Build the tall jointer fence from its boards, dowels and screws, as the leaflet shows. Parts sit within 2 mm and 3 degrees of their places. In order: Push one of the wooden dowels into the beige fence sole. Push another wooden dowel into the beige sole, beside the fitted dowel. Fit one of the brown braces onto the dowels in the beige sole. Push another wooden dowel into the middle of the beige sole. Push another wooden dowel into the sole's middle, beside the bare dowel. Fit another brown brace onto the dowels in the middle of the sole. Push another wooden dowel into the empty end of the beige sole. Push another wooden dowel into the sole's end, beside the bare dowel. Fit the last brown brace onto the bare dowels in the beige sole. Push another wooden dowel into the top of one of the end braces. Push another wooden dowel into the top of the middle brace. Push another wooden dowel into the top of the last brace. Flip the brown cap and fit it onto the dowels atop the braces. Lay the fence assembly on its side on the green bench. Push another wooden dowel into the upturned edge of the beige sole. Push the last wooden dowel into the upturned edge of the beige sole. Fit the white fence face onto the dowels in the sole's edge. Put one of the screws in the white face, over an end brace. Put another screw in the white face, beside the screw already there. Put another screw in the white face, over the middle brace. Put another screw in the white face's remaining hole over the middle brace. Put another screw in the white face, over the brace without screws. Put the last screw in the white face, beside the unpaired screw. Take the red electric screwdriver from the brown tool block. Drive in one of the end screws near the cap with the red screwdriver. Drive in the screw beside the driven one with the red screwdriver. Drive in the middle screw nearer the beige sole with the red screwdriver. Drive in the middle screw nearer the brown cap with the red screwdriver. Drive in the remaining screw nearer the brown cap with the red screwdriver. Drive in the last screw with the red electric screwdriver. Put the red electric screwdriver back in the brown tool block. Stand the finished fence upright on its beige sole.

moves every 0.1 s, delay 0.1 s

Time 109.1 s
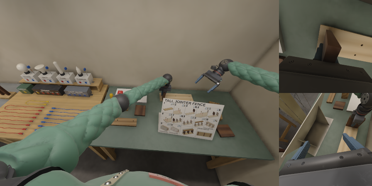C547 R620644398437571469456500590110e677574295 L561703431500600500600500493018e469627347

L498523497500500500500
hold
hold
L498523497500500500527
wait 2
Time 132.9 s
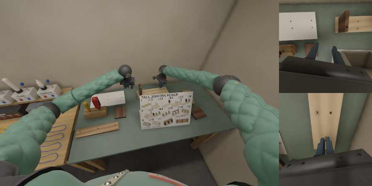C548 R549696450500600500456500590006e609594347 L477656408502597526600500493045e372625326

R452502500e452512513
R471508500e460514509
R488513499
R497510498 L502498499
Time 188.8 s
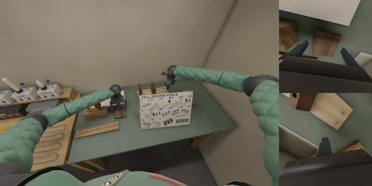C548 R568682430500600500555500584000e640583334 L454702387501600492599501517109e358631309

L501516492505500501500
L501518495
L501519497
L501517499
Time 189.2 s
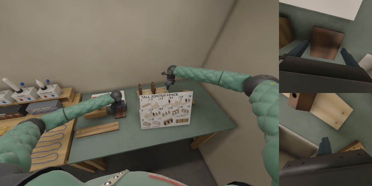C548 R568683430500600500555500584000e640583334 L455709384499600500599501517109e357633306

L500510499
hold
L500498499
hold
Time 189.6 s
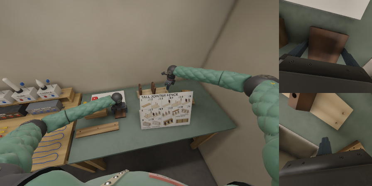C548 R568683430500600500555500584000e640583334 L455714383499600500599501517109e358635305

L500498499500500500460
L500499499500500500460
L500499499500500500460
hold
L500498499500500500490
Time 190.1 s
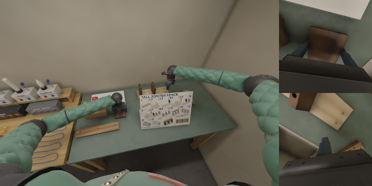C548 R568683430500600500555500584000e640583334 L455714383500600500599500517100e358635305

L500498499500500500490
L500498499500500500490
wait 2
R499495497499503502510 L501488499
R497491495498507505512 L501477500
R495486493496511508500 L504464501500499499500
R493482490494515511520e502503497 L510458503499496498500
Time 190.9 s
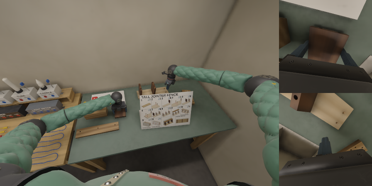C548 R568681429497600498559503581003e641583333 L455710383500600500599500517100e357634305

R492477489493519514500 L525456508497488493500
R491474488492522516512 L541458515495479489500
R490472488492523518500 L551460519494475486500
R489470488491523518510 L553462521493474485500
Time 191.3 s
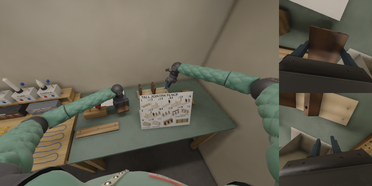C548 R564671425473596492577526558035e649585327 L468691388512599496592490538100e364635311

R489470488491524518500e513508485 L554464522493474485500
R488469489491524518500e513507485 L556467523494475486500
R489469489491524518500e513508484 L557472523493475486500
R488470489491523518500e513510482 L558476524492475486500
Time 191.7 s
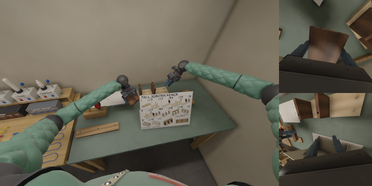C548 R558659421447585494581552525045e656586318 L490677398534594495568479570100e380642317

R489476492492521516500e509511485 L557481524489476486500
R489484495494518514500e505512489 L557485524486477485500
R485496497497511509500 L556489523485478485500
R483504497 L554492522485479486500
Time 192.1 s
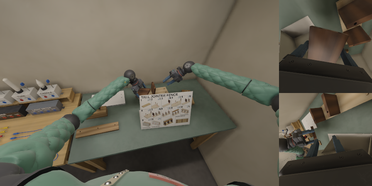C548 R554651418430571504571570497045e661589311 L514670409554584494536483592100e401649322

R486504498 L547495520488482488500e553511507
L539497517490485490500e547508505
L529497512493489493500e536504505
L519497508496493495500
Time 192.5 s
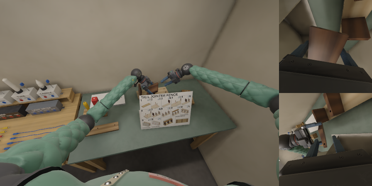C548 R550653418429570505570571496045e659590312 L532669416567574495513496599100e415653322

R499498498 L509498503498496498500
hold
hold
hold
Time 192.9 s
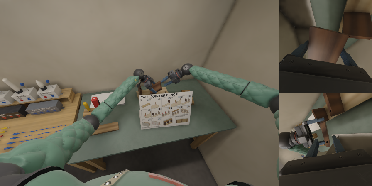C548 R550653418429570505570571496045e659590312 L537669419570571496505500600100e420654323

hold
hold
hold
R498498499 L498498498
hold
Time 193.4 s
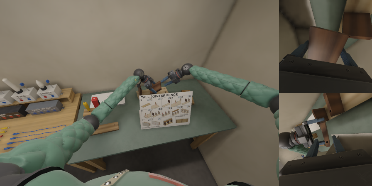C548 R550653418429570505570571496045e659590312 L537669419570571496505500600100e420654323

L498498499500500499500
hold
hold
R493505499
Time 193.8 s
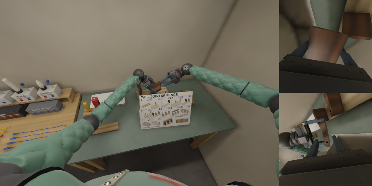C548 R549653418429570505570571496045e659590312 L537669419571571496505500600100e420654323

R486512499500499500500
R478520499
R473524500
R471526500e475518518
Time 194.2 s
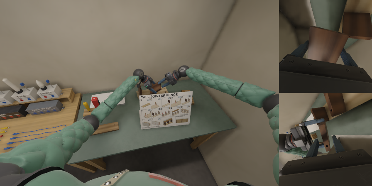C548 R543659418429570504570571496045e656593314 L537669419570571496505500600100e420654323

R473524501500500500500e475516518
R479518500
R482515499
R487510499
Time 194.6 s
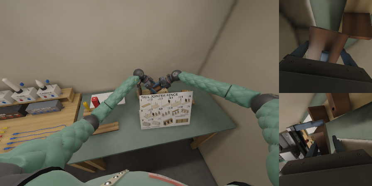C548 R534669418429570503570571496045e649599319 L537669418571571496505500600100e420654323

R489508499
R494504499
hold
hold
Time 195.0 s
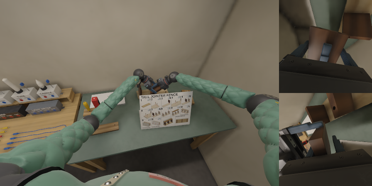C548 R531672419429570504570571496045e646601320 L537669418570571496505500600100e420654323

R498498499500500500460
R498498499500500500460
R498499499500500500460
R498499499500500500467
hold
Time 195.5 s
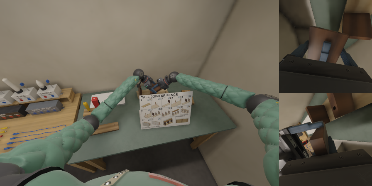C548 R530672419429570504570571496018e646601320 L537669419570571496505500600100e420654323

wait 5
L499498499500500500510
hold
hold
hold
hold
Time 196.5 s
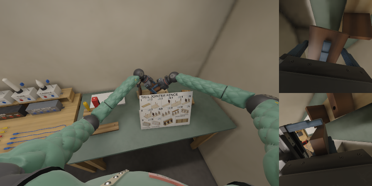C548 R530673419429570504570572496018e646601320 L537669419570571496506500600110e420654323

hold
R507505498 L491490499
R514509499500500498500 L481482499
R520499503501498493500 L468475498
R522485511502496486500 L458475493
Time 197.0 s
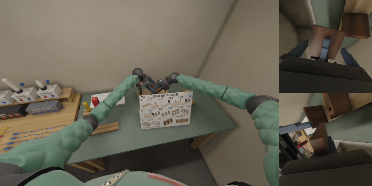C548 R533675419429570503570571496018e647602319 L533665418570571496505500600110e417653323

R528487522502495480500e487468527 L445482484
R533501530502493476500e475471535 L437493475
R538514537502492473500 L433499472
R541522540501492471500 L433499471e454503469
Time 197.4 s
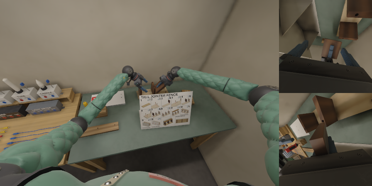C548 R545673427448586501586552504018e645590327 L513659413570571497505500600110e400653317

R544526541501492471500 L434499471
R543526540501492473500 L438499472
R536526533502493478500 L445499476
R526526523502495483500e454508524 L455499480
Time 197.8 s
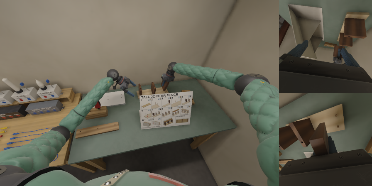C548 R563683444485599498598516515018e630585340 L487659401570571497505500600110e379653302

R516525512501498490500 L468499484
R506519504 L480499489
R502512500 L491499494
hold
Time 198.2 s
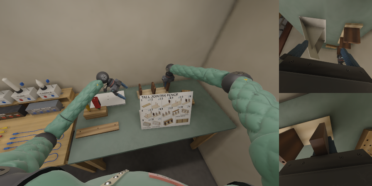C548 R571694451500600499598500519018e620588345 L472659395570571496505500600110e368651292

hold
hold
hold
hold
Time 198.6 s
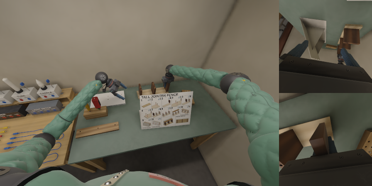C548 R570695451500600499598500519018e619588345 L471659395570571496506500600110e367651292

R501498498
R502498498 L502498499
R502498498
hold
hold
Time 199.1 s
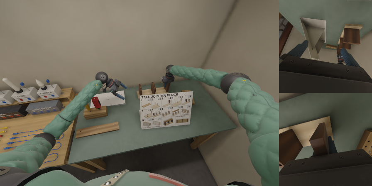C548 R571695451500600499598500519018e620588345 L472659395570571496506500600110e367651293

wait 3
R500502499501499500500
R500506499
R500508499
R501507499
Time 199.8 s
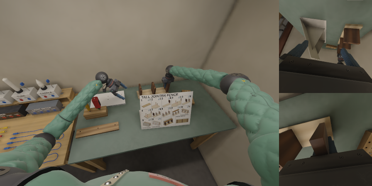C548 R571697451500600500598500520018e619590345 L472659395570571496506500600110e367651293

R501506499
R500505498
R500503498
hold
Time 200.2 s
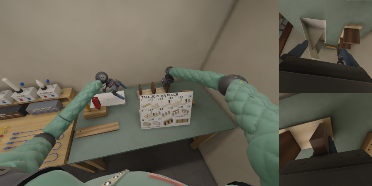C548 R571700452500600500598500520018e618591345 L472659395570571496506500600110e368651293

hold
hold
R501507498 L501499499
R501512498
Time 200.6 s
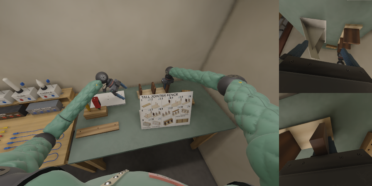C548 R571700452500600500598500520018e618592345 L472659395570571496506500600110e368651293

R501516498
R501520498
R501524498
R501527498
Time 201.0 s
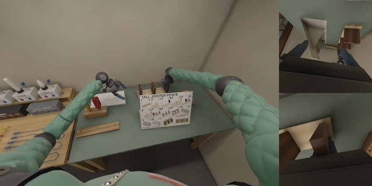C547 R571702454500600500598500520018e615594347 L472659396570571496506500600110e369651295

R501526498e480516503
hold
hold
hold
